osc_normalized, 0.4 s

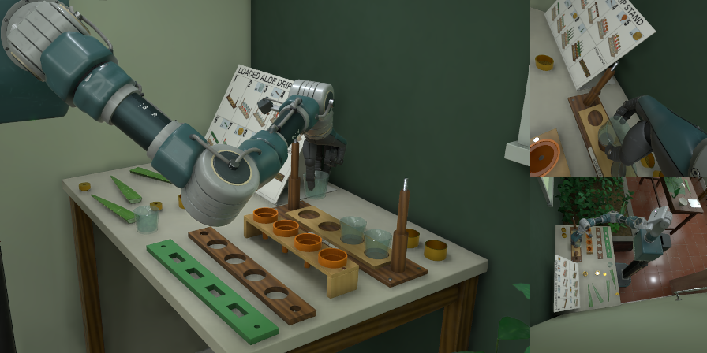R 581 -127 127, -1 0 -100, 77 63 -1, 46, tips 15 15 124, 24 76 126, 6 76 126, -10 43 56, -22 42 51. Base. Camera -91 -1174 595, 43 83 -35, 89 -46 1

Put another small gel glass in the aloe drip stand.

[0.153, -0.098, -0.288, 0.000, -0.002, -0.064, 0.35, 0.000, 0.000, 0.000, 0.000, 0.000, 0.000, 0.000, 0.000, 0.000, 0.000, 0.000, 0.000, 0.000, 0.000, 0.000, 0.000, 0.000, 0.000]
